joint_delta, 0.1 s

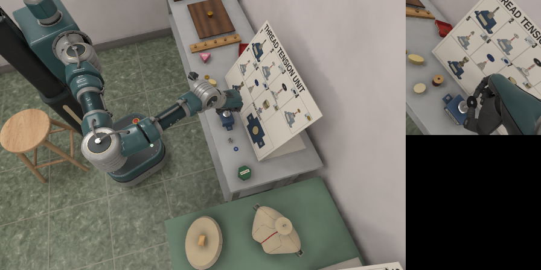R joints 86 105 -89 109 85 -50 7, 419 -490 883, 0 0 -100, 100 -3 1, 12, tips 18 27 107, 18 65 107, 7 44 67, -10 41 60, -21 41 55. Torso joints 592. Base. Camera 82 -878 1690, 22 39 -89, 82 -57 -5

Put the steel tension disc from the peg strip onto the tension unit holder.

R495502492498500512496496t500502499i501495498m500500500r500500500l500500500 B500500500
